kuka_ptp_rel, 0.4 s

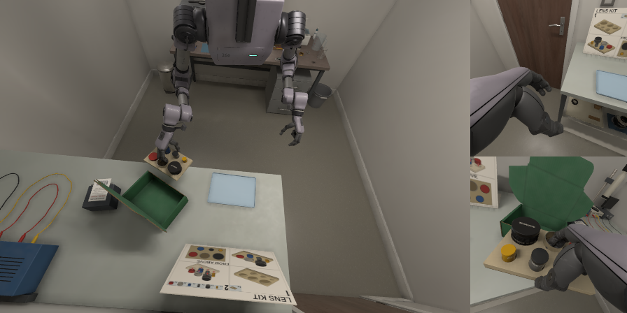R joints -24 15 124 -10 -66 62, 363 -360 145, 19 17 -97, 71 -71 1, 63, tips 15 8 124, 24 86 125, 5 86 125, -12 42 56, -28 39 51. L joints -43 21 135 10 -45 57, 295 279 156, 20 -49 -85, -88 -47 7, 70, tips 15 -4 124, 24 -89 125, 5 -90 125, -11 -40 66, -27 -38 60. Torso joints 739. Base. Camera 856 -136 938, -50 11 -86, 10 99 7

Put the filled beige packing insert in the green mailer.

R: PTP_REL {A1 0.26, A2 -0.11, A3 0.00, A4 -0.26, A5 -0.52, A6 0.23}
R: GRIP(48.8)
L: GRIP(69.5)
